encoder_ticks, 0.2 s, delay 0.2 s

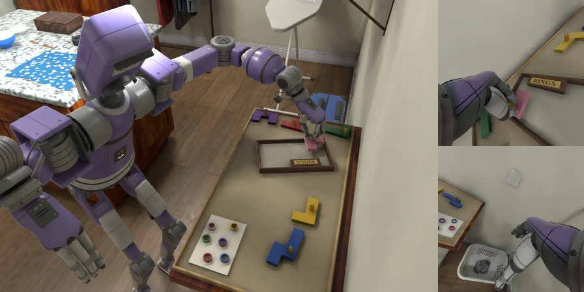R joints 120 87 -46 125 -86 98 -143, 378 -339 298, 0 0 -100, 100 0 0, 96, tips 15 -12 123, 21 106 124, 4 106 125, -13 107 122. L joints 99 88 -76 97 81 -47 12, 511 475 72, 4 1 -100, -100 0 -4, 5, tips 15 -35 124, 24 -55 126, 6 -56 125, -10 -43 57. Torso joints 408. Base. Camera 818 -436 854, -47 58 -67, 81 59 -5
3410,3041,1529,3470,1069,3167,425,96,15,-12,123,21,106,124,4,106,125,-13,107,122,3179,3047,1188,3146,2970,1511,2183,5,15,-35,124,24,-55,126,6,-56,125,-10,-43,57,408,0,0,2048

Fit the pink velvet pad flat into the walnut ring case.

3410,3042,1530,3471,1069,3167,425,96,15,-12,123,21,106,124,4,106,125,-13,107,122,3154,3048,1174,3139,2968,1553,2181,0,15,-42,122,23,-52,124,6,-52,123,-10,-43,57,408,0,0,2048
